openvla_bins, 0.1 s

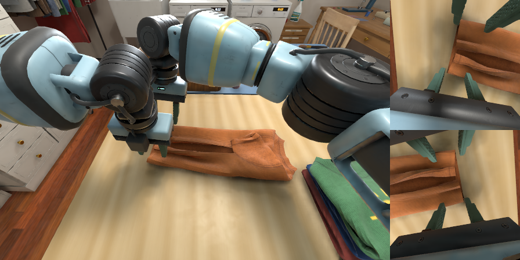R -85 -34 455, -8 74 67, -99 -12 1, 46. L -105 51 389, -3 58 81, 99 10 -4, 46. Base. Camera 1172, 0 -67 -75

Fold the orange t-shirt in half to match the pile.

127 129 130 128 130 126 107 128 130 130 128 130 126 108 128 128 128
